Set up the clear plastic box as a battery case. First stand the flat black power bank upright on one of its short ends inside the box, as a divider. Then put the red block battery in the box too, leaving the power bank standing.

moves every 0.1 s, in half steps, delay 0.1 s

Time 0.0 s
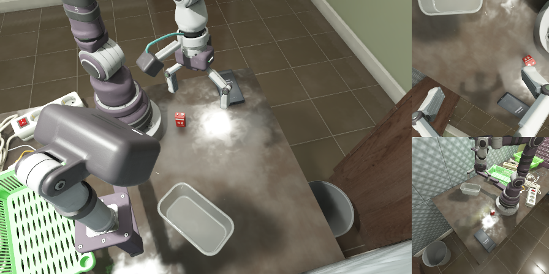C558 R502592329504599486411511545092e456542354

hold
R502504503502504499500
R507508508505512497500
R514518517512528493500
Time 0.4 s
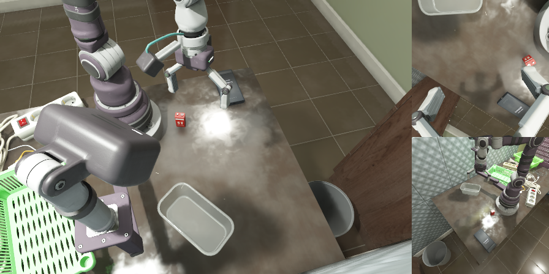C558 R502592329505599486412511546092e456542354

R523528528519546489500
R533542541526566485500
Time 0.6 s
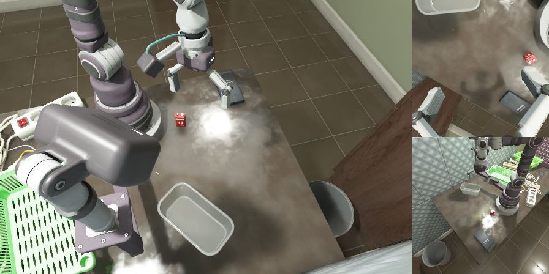C558 R503593331505599488415511552092e457542353

R542552552533582485500
R545558562540592489500
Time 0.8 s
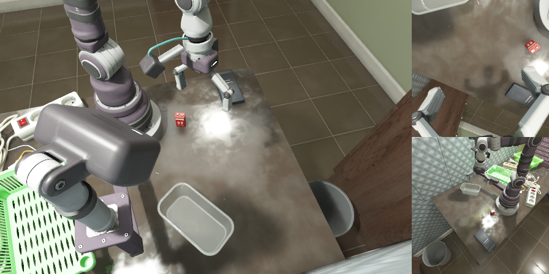C558 R506596333507600494426510566092e458542353

R546560568545598495500
R544562572547600501500
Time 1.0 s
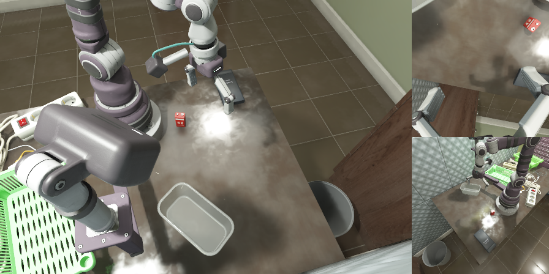C558 R509601338510600501444504583092e461543351

R543562574549600509500
R541562578548598516500
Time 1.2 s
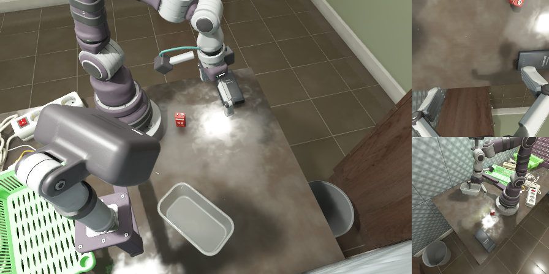C558 R512605343511599510467494594092e465543350

R539562579549598525500
R536562583547596533500
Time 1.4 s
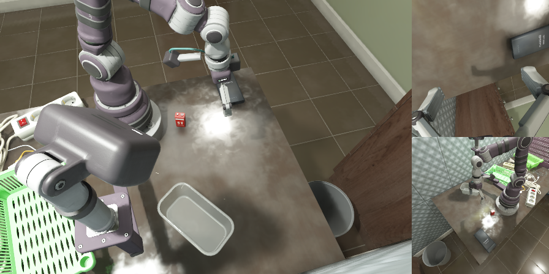C558 R515610349511597520492481598092e469545348

R533562585545594541500
R530562587541594548500
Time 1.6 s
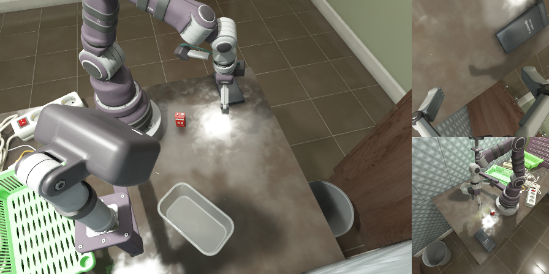C558 R518615355508595529519470593092e475547346

R526562589539592556500
R524562590536590562500
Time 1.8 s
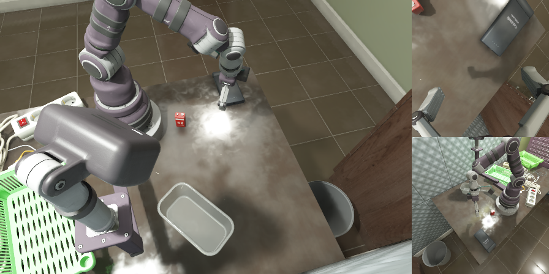C558 R520620362504593537544465582092e480551344

R521562592532586567500
R516560588527580570500
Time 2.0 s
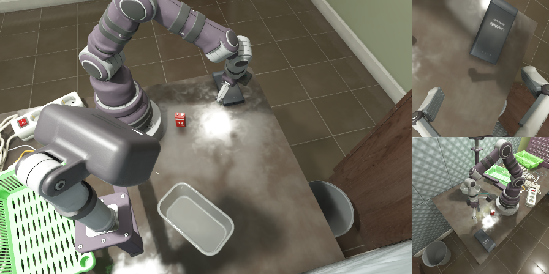C558 R522624369499589546568467566092e486556342

R513554583521572569500
R510544568516558560500
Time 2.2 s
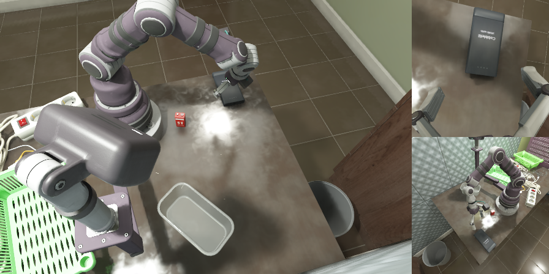C558 R523629376493585552585478548092e491562341

R507534552511544547500
R503522533506528531500
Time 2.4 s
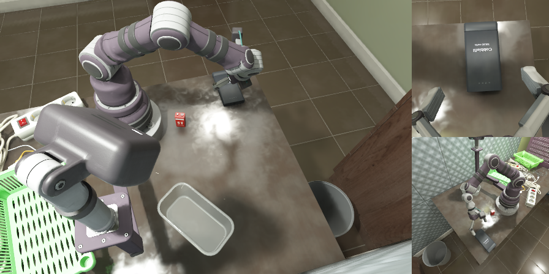C558 R524632381488581557594491534092e494567341

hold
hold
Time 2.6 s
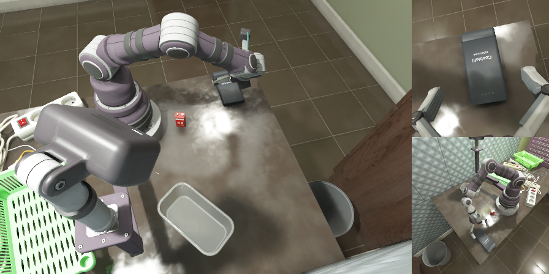C558 R524634383485579559596498527092e495569341

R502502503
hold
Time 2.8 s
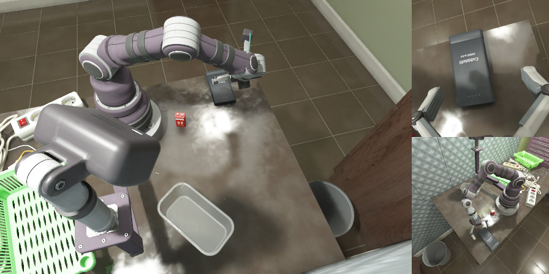C558 R524634384485579560597500525092e496569341

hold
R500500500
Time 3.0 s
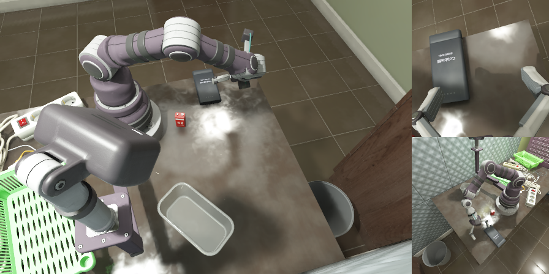C558 R524635384485579560597500525092e496569341

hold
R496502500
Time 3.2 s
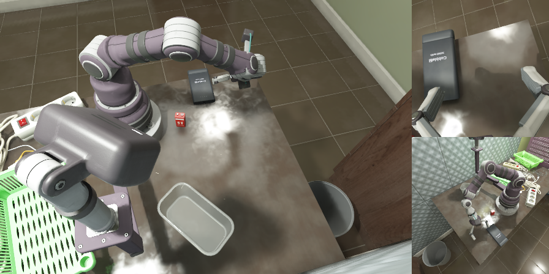C558 R524635384485579560597500525092e496569341

R487504501500502500500
R469510502500504500500
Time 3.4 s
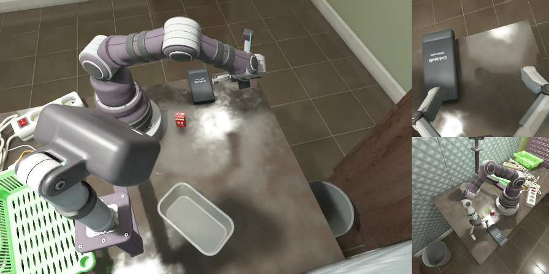C558 R524635384485579560597500525092e495569341

R446518503500506500500
R430526506498508501500
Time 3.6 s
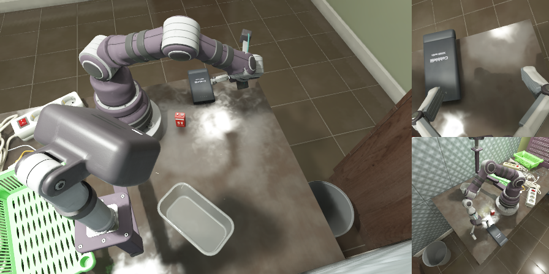C558 R521635384486579560597500524092e494568341

R418534506498508501500e483480487
R421540507500508500500
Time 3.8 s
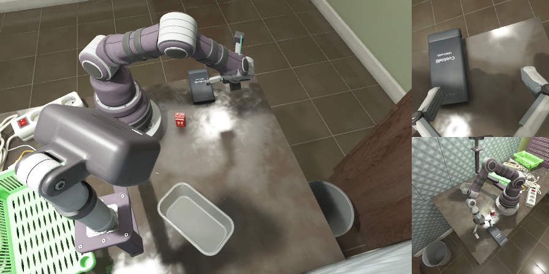C558 R516637385487579560598500522092e493566340

R435544503
R454548504
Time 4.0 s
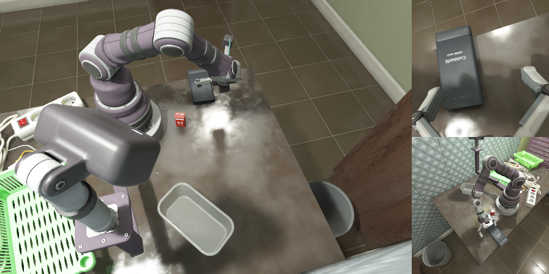C558 R510641385488579560598499520092e493566339

R473546502
R487542501
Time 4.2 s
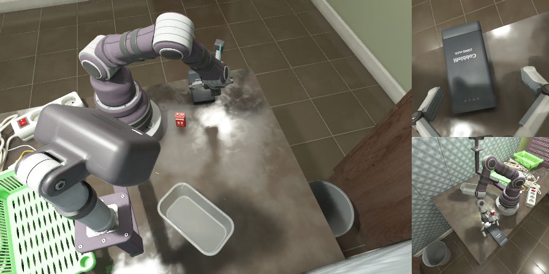C558 R507644385489579561598499519092e494568338

R496532500
R500522500
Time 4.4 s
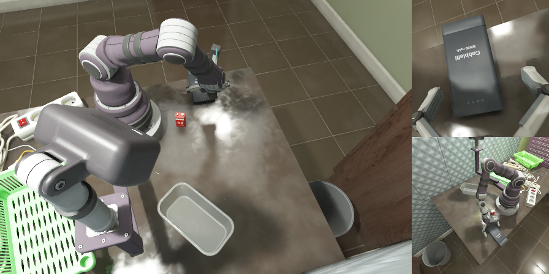C558 R506647385489579561598499519092e495570338

R500512500
hold
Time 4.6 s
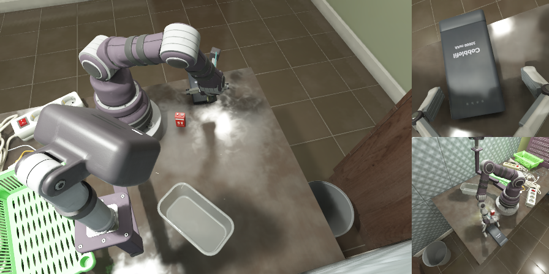C558 R506649385489579561598500519092e495571338

hold
R500500500500502500460
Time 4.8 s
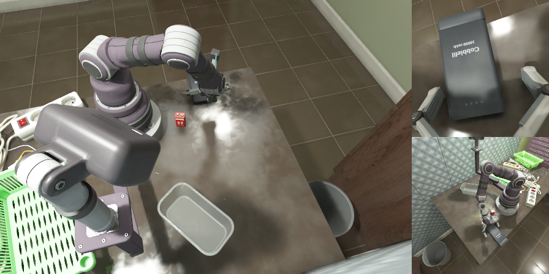C558 R505650385489579561598500519092e495571338

R500500500500502500460
R500500500500500500460
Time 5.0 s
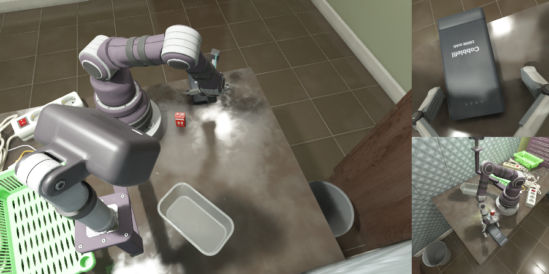C558 R505650385489579561598500519091e495571338

R500500500500500500460
R500500500500500500460
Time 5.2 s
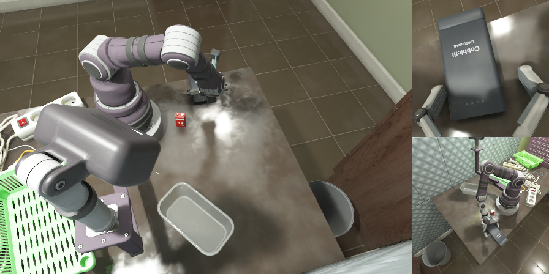C558 R505649385489579561598500519079e495571338

R500500500500500500460
R500500500500500500460
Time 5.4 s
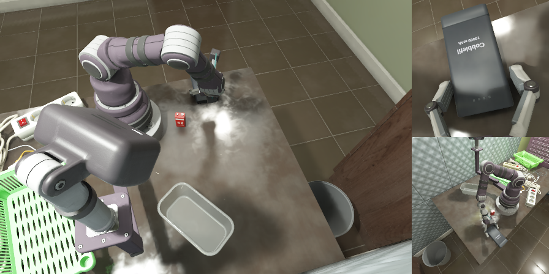C558 R505649385489579561598500519065e495571338

R500500500500500500490
R500500500500500500490
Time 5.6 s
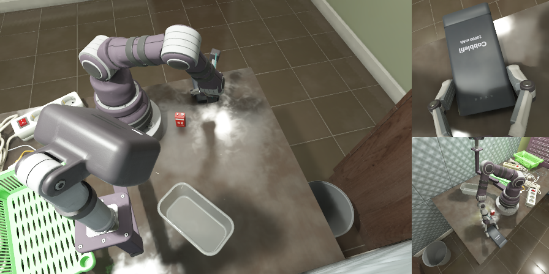C558 R505649385489579561598500519065e495571338

R500500500500500500490
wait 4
R500492500
R502480499
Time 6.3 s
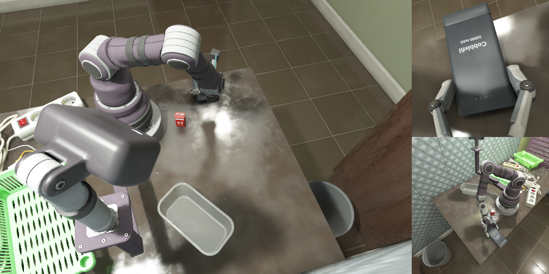C558 R505649385489579561598500519065e495571338

R504460495501500497500
R508442486499500491500
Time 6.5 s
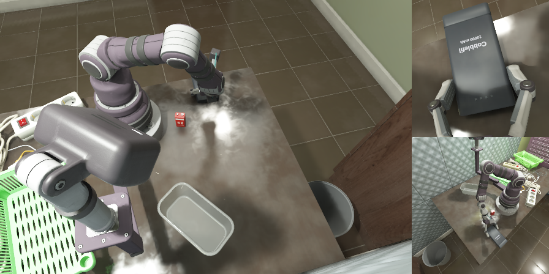C558 R506648385489579560598500518065e494569338

R518424467500500479500
R527414447499500466500
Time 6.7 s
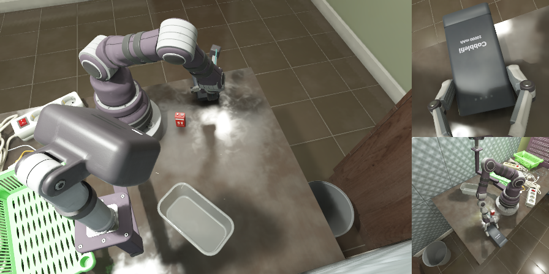C558 R506644384491579560598497518065e491564338

R536410423496498449500
R540410405490498439500
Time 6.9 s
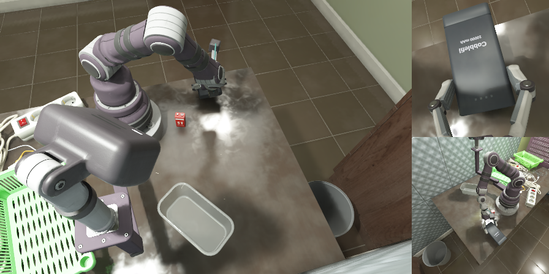C558 R509637380498580560598488518065e486558336

R541412391482498434500e410430513
R538414383476498431500e416438530
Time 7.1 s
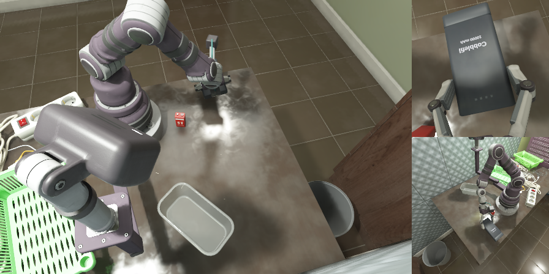C558 R512630373511580559594473519065e479553336

R534414379468498433500e423448542
R527412376462498434500e429458546
